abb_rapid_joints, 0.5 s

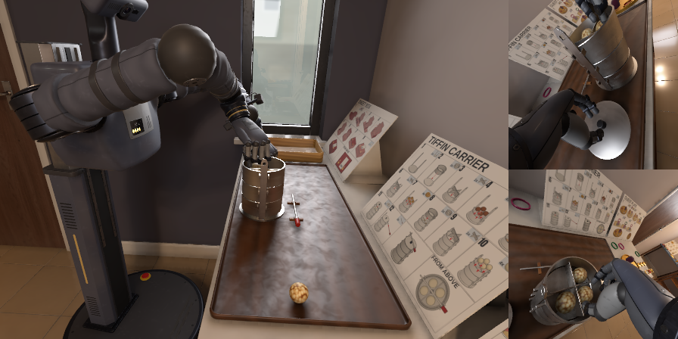R joints 111 6 -106 108 80 -98 135, 462 3 159, 1 -1 -100, 80 -60 1, 23, tips 15 20 124, 15 74 126, 7 43 74, -10 40 66, -21 39 60. L joints 102 65 -122 126 63 -37 31, 451 192 51, 0 0 -100, -75 67 0, 30, tips 15 -25 124, 24 -69 125, 6 -69 126, -10 -40 66, -21 -39 59. Torso joints 629. Base. Camera 574 -708 454, -15 91 -39, 98 18 3
T_ROB_R: MoveAbsJ [111.5,6.2,-105.7,107.9,80.4,-98.3,135.2], vmax, fine, tool0;
T_ROB_R: g_MoveTo 23.3;
T_ROB_R: Set_thumb [14.7,20.2,124.1];
T_ROB_R: Set_index [15.0,73.5,125.6];
T_ROB_R: Set_middle [6.7,43.5,74.0];
T_ROB_R: Set_ring [-9.6,39.6,65.5];
T_ROB_R: Set_little [-21.4,38.8,59.5];
T_ROB_L: MoveAbsJ [102.4,65.2,-121.5,125.9,63.1,-36.5,30.7], vmax, fine, tool0;
T_ROB_L: g_MoveTo 29.7;
T_ROB_L: Set_thumb [15.3,-24.6,124.4];
T_ROB_L: Set_index [24.0,-69.3,125.5];
T_ROB_L: Set_middle [5.9,-69.3,125.7];
T_ROB_L: Set_ring [-9.9,-40.2,66.0];
T_ROB_L: Set_little [-21.4,-38.9,59.4];
Set_torso [628.8];
Set_base [0.0,0.0,0.0];

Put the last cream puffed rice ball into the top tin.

T_ROB_R: MoveAbsJ [118.0,10.3,-101.0,106.8,86.0,-100.9,128.5], vmax, fine, tool0;
T_ROB_R: g_MoveTo 27.8;
T_ROB_R: Set_thumb [14.7,17.2,124.1];
T_ROB_R: Set_index [14.9,76.5,125.6];
T_ROB_R: Set_middle [6.7,43.5,74.2];
T_ROB_R: Set_ring [-9.6,39.5,66.0];
T_ROB_R: Set_little [-20.8,38.8,58.9];
T_ROB_L: MoveAbsJ [102.5,65.1,-121.5,125.9,63.2,-36.6,30.8], vmax, fine, tool0;
T_ROB_L: g_MoveTo 29.8;
T_ROB_L: Set_thumb [15.5,-24.4,124.4];
T_ROB_L: Set_middle [5.9,-69.4,125.7];
T_ROB_L: Set_ring [-9.9,-40.2,65.5];
T_ROB_L: Set_little [-21.0,-39.0,58.7];
